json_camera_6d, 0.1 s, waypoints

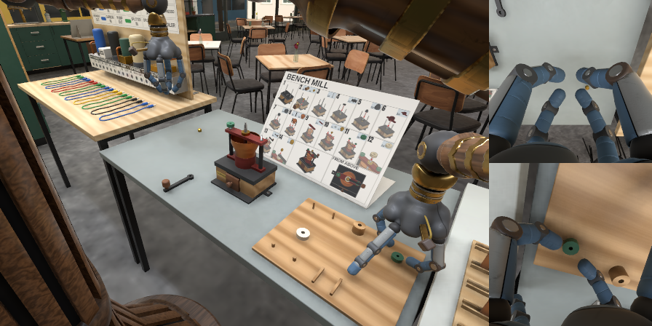R 374 220 660, 0 85 52, -39 -48 78, 40, tips 0 -29 163, 146 0 158, 0 30 162, -146 0 158. L -292 -285 1034, 0 86 52, -100 3 -4, 31, tips 0 25 179, 25 0 179, 0 -25 179, -25 0 178. Base. Camera 1343, 0 -85 -52
{"right": {"position": [0.374, 0.220, 0.660], "rotation": [-0.920, 0.204, -0.336, -0.393, -0.480, 0.785], "gripper": 0.040, "thumb": [0.000, -0.029, 0.163], "index": [0.146, 0.000, 0.158], "middle": [0.000, 0.030, 0.162], "ring": [-0.146, 0.000, 0.158]}, "left": {"position": [-0.292, -0.285, 1.034], "rotation": [0.052, 0.518, -0.854, -0.999, 0.027, -0.044], "gripper": 0.031, "thumb": [0.000, 0.025, 0.179], "index": [0.025, 0.000, 0.179], "middle": [0.000, -0.025, 0.179], "ring": [-0.025, 0.000, 0.178]}, "base": [0.000, 0.000, 0.000]}

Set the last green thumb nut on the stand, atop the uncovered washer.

{"right": {"position": [0.374, 0.236, 0.670], "rotation": [-0.920, 0.205, -0.335, -0.393, -0.479, 0.785], "gripper": 0.040, "thumb": [0.000, -0.029, 0.163], "index": [0.146, 0.000, 0.157], "middle": [0.000, 0.030, 0.163], "ring": [-0.146, 0.000, 0.157]}, "left": {"position": [-0.292, -0.285, 1.035], "rotation": [0.061, 0.518, -0.853, -0.998, 0.032, -0.052], "gripper": 0.031, "thumb": [0.000, 0.025, 0.178], "index": [0.025, 0.000, 0.179], "middle": [0.000, -0.025, 0.179], "ring": [-0.025, 0.000, 0.179]}, "base": [0.000, 0.000, -0.001]}
